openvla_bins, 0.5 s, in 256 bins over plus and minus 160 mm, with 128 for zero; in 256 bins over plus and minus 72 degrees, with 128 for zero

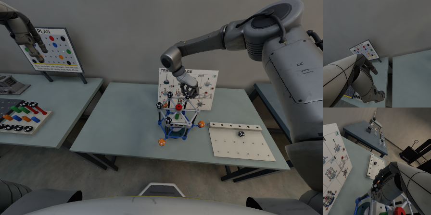R 151 -76 658, 1 65 76, 93 27 -25, 24, tips 16 33 134, 26 71 135, 5 75 135, -11 47 60. L -402 -183 380, 0 64 77, 47 68 -57, 35, tips 13 -16 134, 16 -87 136, 7 -47 80, -11 -43 71. Base. Camera 1486, 0 -64 -77

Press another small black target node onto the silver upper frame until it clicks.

129 125 125 128 128 128 93 127 120 128 129 135 128 128 135 128 128 128 130 128 128 128 128 128 128 86 128 128 128 128 128 128 128 128 128 128 128 128 128 128 128
